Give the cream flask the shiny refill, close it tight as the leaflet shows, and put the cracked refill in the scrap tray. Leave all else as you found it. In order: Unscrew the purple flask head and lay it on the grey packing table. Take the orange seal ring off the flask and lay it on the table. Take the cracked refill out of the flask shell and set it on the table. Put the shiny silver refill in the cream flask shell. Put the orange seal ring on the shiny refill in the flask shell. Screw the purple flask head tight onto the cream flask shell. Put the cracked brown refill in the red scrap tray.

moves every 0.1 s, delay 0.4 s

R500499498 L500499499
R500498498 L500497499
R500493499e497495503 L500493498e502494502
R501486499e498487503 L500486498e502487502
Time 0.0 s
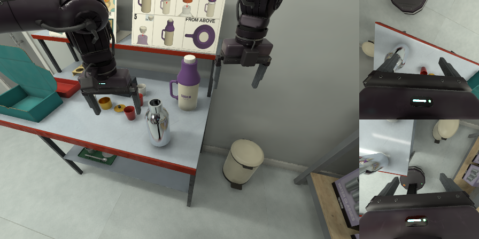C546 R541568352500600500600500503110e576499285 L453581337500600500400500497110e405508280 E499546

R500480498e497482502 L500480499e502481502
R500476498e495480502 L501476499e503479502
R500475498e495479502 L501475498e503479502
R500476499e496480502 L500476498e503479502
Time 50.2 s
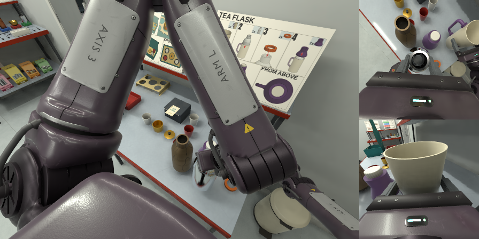C548 R569653359444520580582499557100e592591241 L522615313490588546598500521047e491501316 E541548

L525455522501522500500e460486498
L535461529500523500500e469495503
L541469535500523500500e481501506
L544474538501522499500e491504507
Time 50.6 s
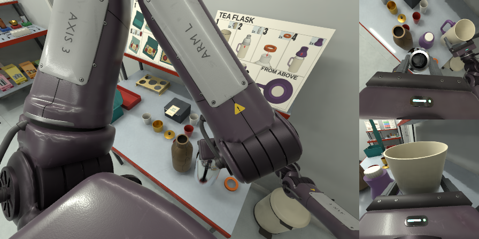C548 R569653359444520580582499557100e592591242 L525603315498588547600500505047e482496316 E541548

L545477538501522499500e498512515
L544478538501522499500e503515517
L543478538501521500500
L543480537501521500500
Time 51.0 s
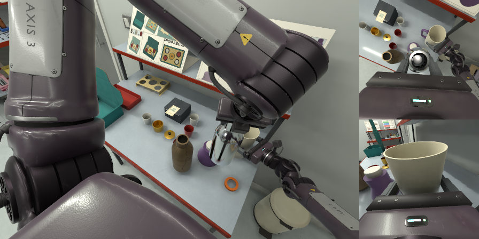C548 R570653359444520581582500557100e592591242 L541587329513589544596500471047e468493317 E541548

L541490533500523499500
L535502528500523499500e514521517
L521512516501517499500
L507517504501510499500
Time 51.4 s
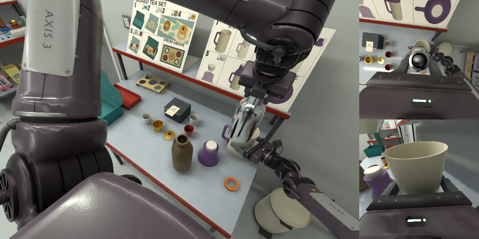C548 R569653359444520581582500557100e592591241 L560577346527588538581500442047e468497321 E541548

L501511498
hold
hold
hold
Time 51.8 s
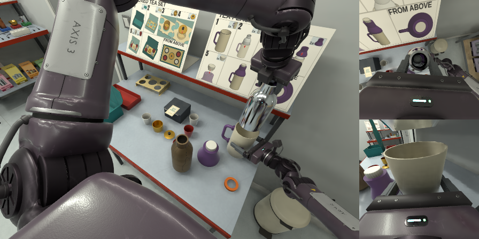C548 R569652359444520580582500557100e592590241 L573580357538588529561500421047e472504327 E541548

hold
hold
L499501499
L499505499
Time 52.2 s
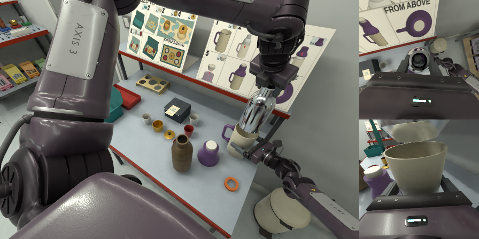C548 R569652359444520580582500557100e592591241 L573582356538588529560500420047e472505328 E541548

L499511499e505510507
L499517499e505516511
L500526499
L500534499499501500500
L499543500
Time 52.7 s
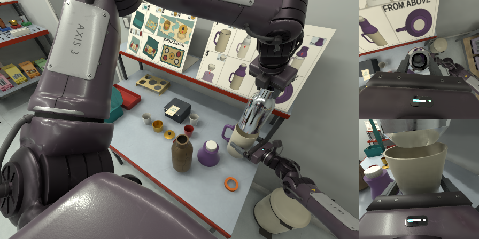C548 R569652359444520580582499557100e592591241 L573584356538588529560500420047e473506328 E541548

L499547500500500500500
L499547499
L500544498e510534514
L500536499e506536514
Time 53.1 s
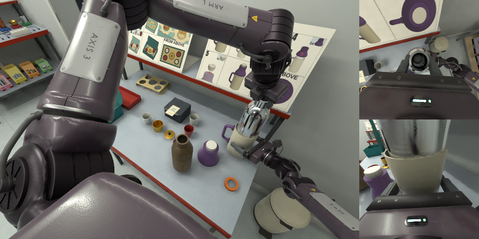C548 R569652359444520581582499557100e592591241 L573597357538588528559500419047e474512333 E541548

L498527500e505525508
L499515499
L500507498
hold
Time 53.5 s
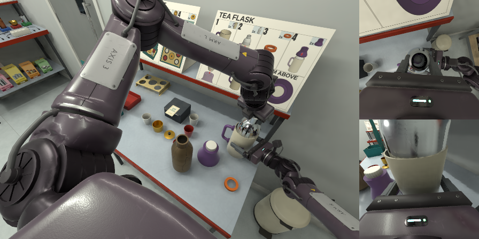C548 R569653359444520580582499557100e592591241 L573618356538588528559500419047e478524338 E541548

L499500499
hold
hold
L499500499500500500533
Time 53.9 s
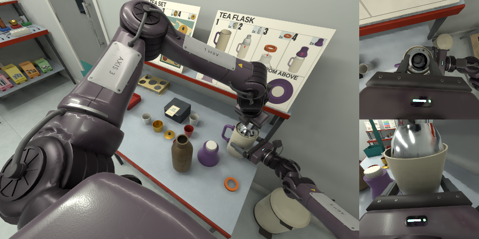C548 R569653359444520580582499557100e592591241 L573624356538588528559500419047e479531341 E541548

hold
hold
hold
hold
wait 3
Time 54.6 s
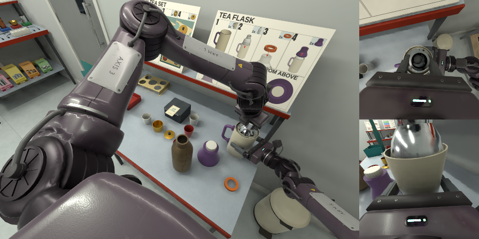C548 R569653359444520580582499557100e592591241 L573624357539588528559500419047e479531341 E541548

hold
hold
hold
hold
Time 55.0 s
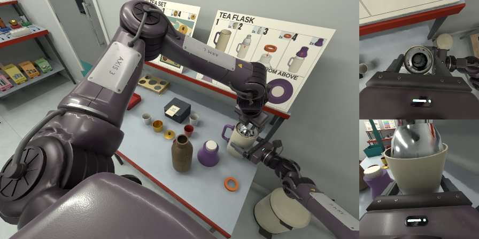C548 R569653359444520580582499557100e592591241 L573625356539588528559500419080e479531341 E541548

L500499500
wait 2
L500500499
hold
L499498499
L499493499
L499486499500499500500
L498476497497494499500
L496471491493486498500
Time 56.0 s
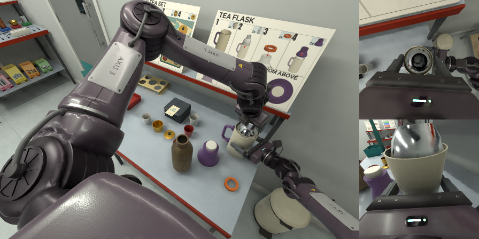C548 R569653359444520580582499557100e592591241 L573625357539588528559500419080e479531341 E541548

L490486477489473498500
L484505461485462497500e510505499
L480516452483456496500e512510500
L479517450482454496500e512514501
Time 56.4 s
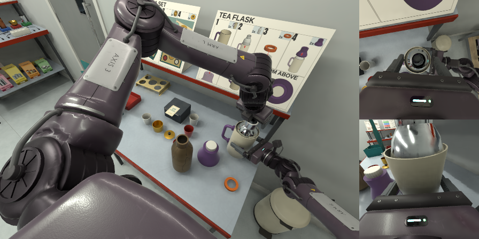C548 R569653359444520580582499557100e592591241 L573617356538588528565496424080e477528340 E541548

L480519451482454496500e513517501
L481521454482454496500
L484526459483453496500
L487531466484452497500
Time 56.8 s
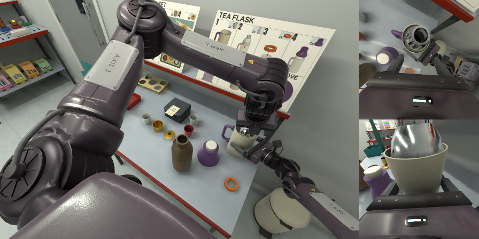C548 R569653359444520580582499557100e592591241 L566619339527593525595479475080e479529340 E541548

L489538475487452499500e515531499
L491543483489451502500e518532496
L494548490491451503500e515535496
L496551495492452502500e512538494
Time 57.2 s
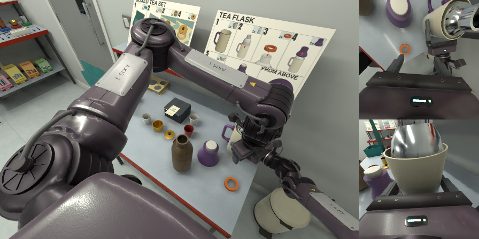C548 R569653359444520580582499557100e592591241 L558629320518597516584476549080e483538341 E541548

L497550497492454502500e507538494
L498545498492459502500e505535493
L499534498495471501500
L499521498497484500500
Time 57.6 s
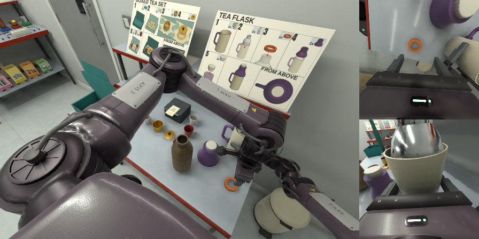C548 R569653359444520580582499557100e592591241 L555650313506599509527490596080e490553340 E541548

L499509499499493500500
L499502500500498500500
hold
hold
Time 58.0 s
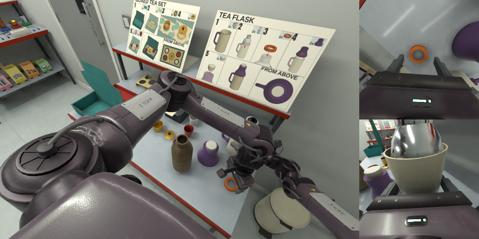C548 R569653359444520580582499557100e592591241 L555668312500600501474499597080e492567337 E541548

L500502500
L500505500
L500508499
L501510499
L501509499
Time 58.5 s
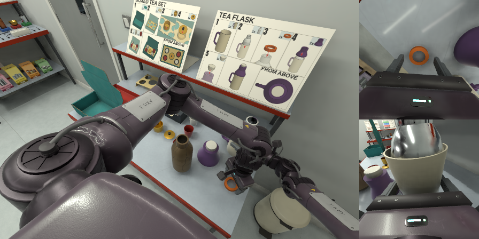C548 R569653359444520580582499557100e592591241 L555669312500600500470500596080e492569337 E541548

L500506499
hold
hold
hold
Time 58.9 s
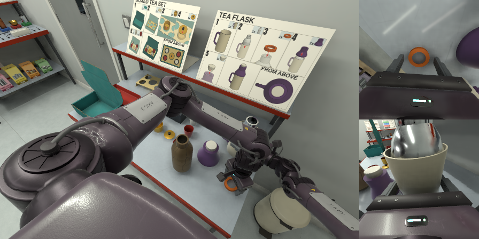C548 R569653359444520580582499557100e592591241 L555673312500600500471500596080e493571336 E541548

L500500500500500500473
hold
hold
hold
hold
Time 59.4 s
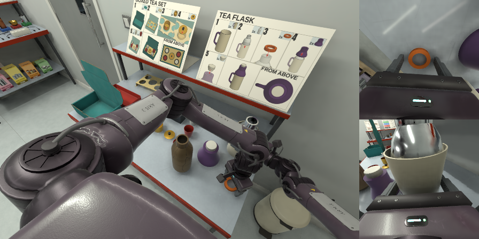C548 R569653359444520580582499557100e592591241 L555674312500600500471500596080e493572336 E541548

hold
hold
L499499499500500500494
L499496499
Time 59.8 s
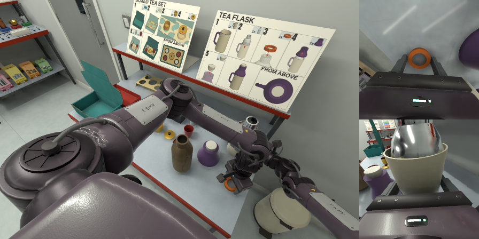C548 R569653359444520580582499557100e592591241 L555675312500600500471500596058e493572336 E541548

L499490500
L500483500
L499476499
L499476499
L499481500e499489503
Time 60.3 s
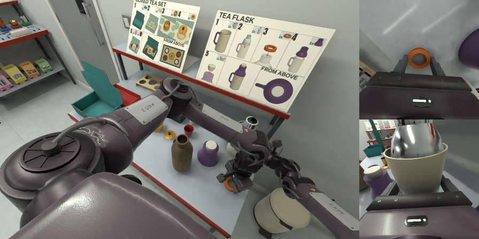C548 R569653359444520580582499557100e592591241 L555673312500600500471500596057e493572336 E541548

L499488500e502491501
hold
hold
hold
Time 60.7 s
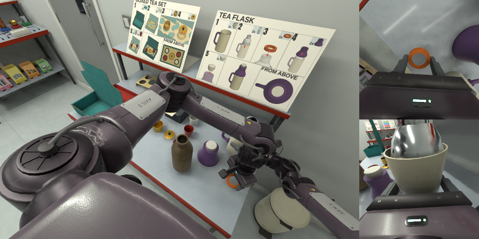C548 R569653359444520580582499557100e592591241 L555664312501600500471500596057e492568338 E541548

L499490499500503500500
L499479499500506500500e502482502
L500463500500510500500e502461503
L500450500500514500500e502448501
Re495502504 L501443504500517500500e500442497
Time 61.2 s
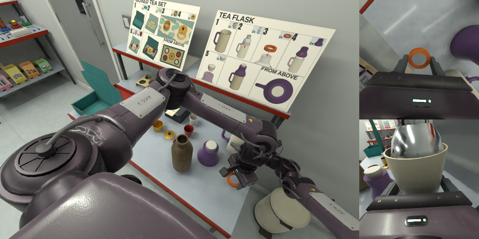C548 R569653359444520580582499557100e592591241 L555662312500600500471500596057e492566338 E541548

L503441510500518501500e497444494
L507445521500519501500e496454492
L512453531500520501500e498464490
L517461541500520500500e504469487
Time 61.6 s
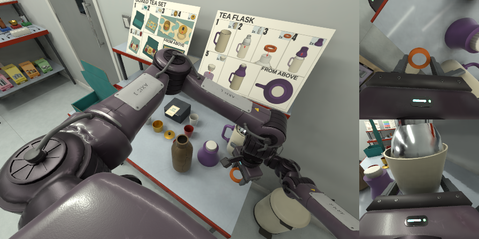C548 R569652359444520580582499557100e592590241 L555646312501600500485500599057e492550339 E541548

L520469548500519500500e511478485
L521474551500518500500e517488485
L521478551501518500500e523495483
L520489548501519499500e527506485
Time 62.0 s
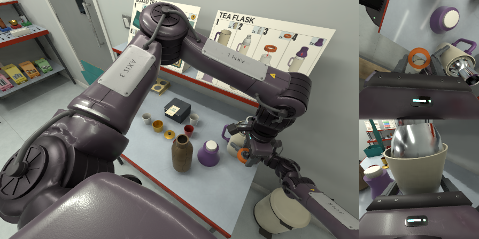C548 R569653359444520580582499557100e592591242 L559623322500600500515500599057e490529336 E541548

L517502540501519499500
L509512524501514500500
L503516508501508500500
L499512500
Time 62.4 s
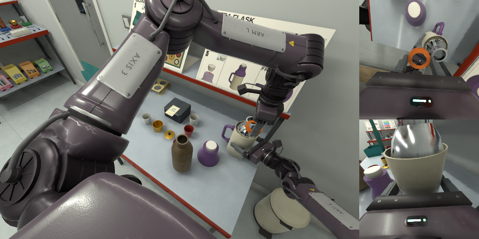C548 R569653359444520580582499557100e592590242 L568611344500600499542501591057e496522329 E541548

hold
hold
hold
hold
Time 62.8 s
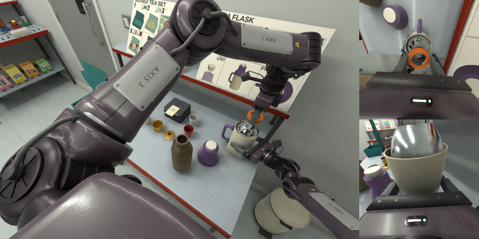C548 R569653359444520580582499557100e592590242 L573614355500600500561500579057e504527326 E541548

hold
L498501499
hold
hold
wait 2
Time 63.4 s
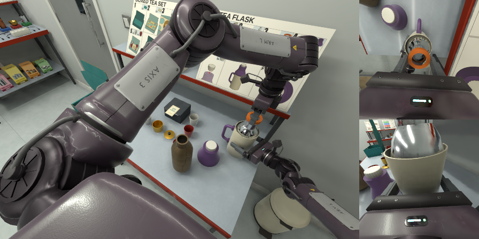C548 R569653359444520580582499557100e592590242 L573615355500600500561500579057e504527326 E541548

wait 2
L497501499
L497502498
L498504499
L498506499
L499507499
L499507499
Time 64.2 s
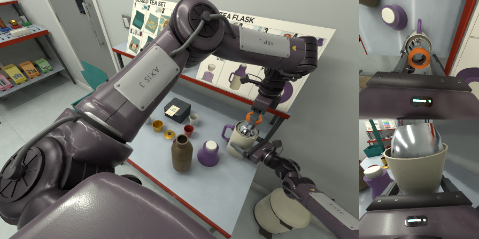C548 R569653359444520580582499557100e592590242 L573616355500600500561500579057e503527327 E541548

L499505499
L499503499
hold
hold
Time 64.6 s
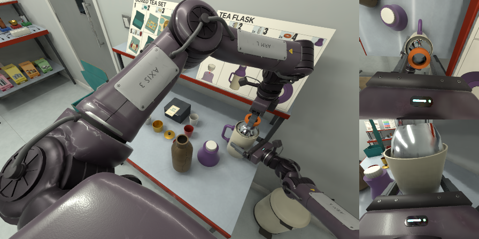C548 R569653359444520580582499557100e592590242 L572619355500600500561500579057e503529327 E541548

L499500499500501500537
hold
hold
hold
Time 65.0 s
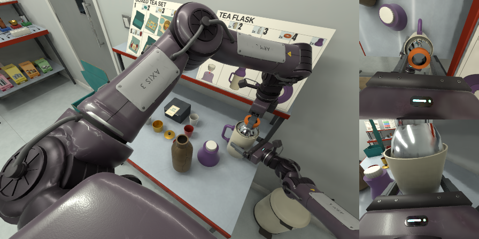C548 R569653359444520580582499557100e592590242 L573620355500600500561500579057e503530327 E541548

L498500499
hold
L499496499
L499489499
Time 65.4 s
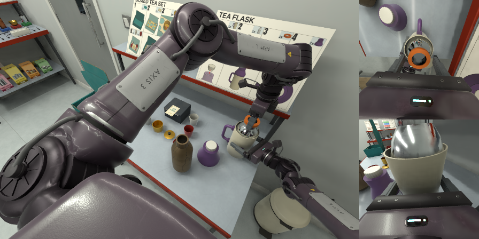C548 R569653359444520580582499557100e592590242 L573620355500600500562500579081e503530327 E541548

L494479498500499500500
L487469496
L473477493500499500500
L456500490500499500500
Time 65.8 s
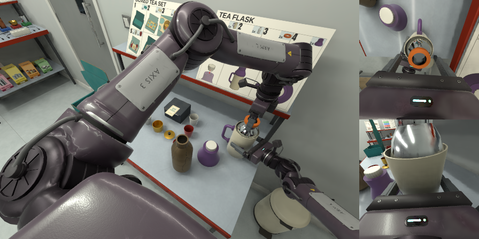C548 R569653359444520580582499557100e592590241 L572619355500600500562500579094e503529327 E541548

L446518488500499500500e452498523
L445525487500499500500e454503520
L451532487499499500500e462511517
L459541488499499500500e469525517
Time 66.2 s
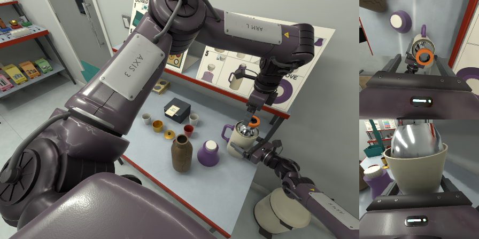C548 R569653359444520580582499557100e591590242 L564610353501600501561499580094e495522330 E541548

L469547491500498501500e481532515
L481549495e496529510
L490543497e506521505
L496530498
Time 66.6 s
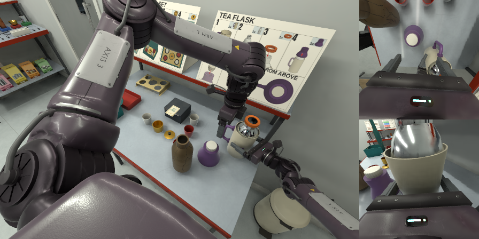C548 R570653359444520580582499557100e592591242 L542623348501600500559499581094e474523339 E541548

L500515499
L500505499
hold
hold
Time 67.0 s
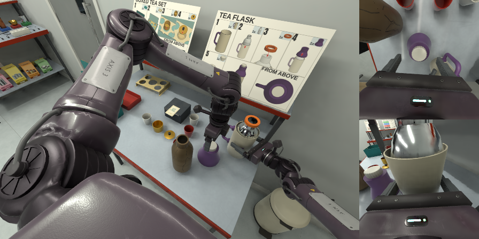C548 R569653359444520580582499557100e592591241 L534643346500600500558500582094e469535344 E541548

hold
hold
hold
L501499499
hold
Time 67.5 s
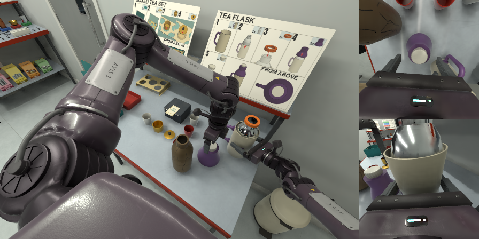C548 R569653359444520580582499557100e592591242 L534646346500600500558500582094e470537344 E541548

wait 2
L500502499
L500507499e501511502
L501513499e502518503
L500518500
L501521500
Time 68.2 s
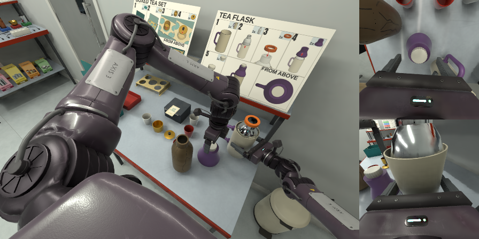C548 R569653359444520580582499557100e592591242 L535646346500600500558500582094e470537344 E541548

L501520499
L501514499
L500509499
hold
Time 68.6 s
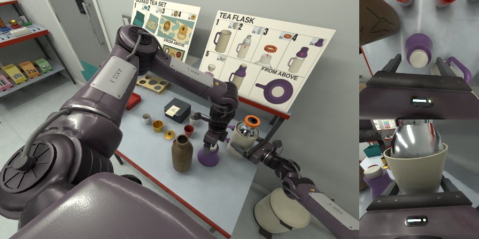C548 R569653359444520580582499557100e592591242 L535653346500600500558500581094e471543345 E541548

hold
hold
L500499500500499500460
L500500500500499500460
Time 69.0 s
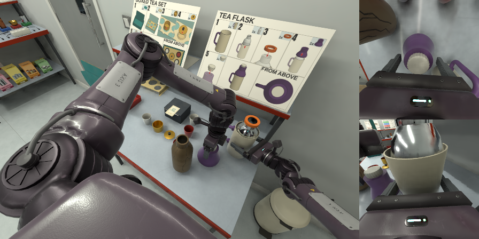C548 R569653359444520580582499557100e592591242 L535659346500600500558500582094e473547345 E541548

L500500499500500500460
hold
L500499499500500500460
L499499499500500500460
L499499499500500500490
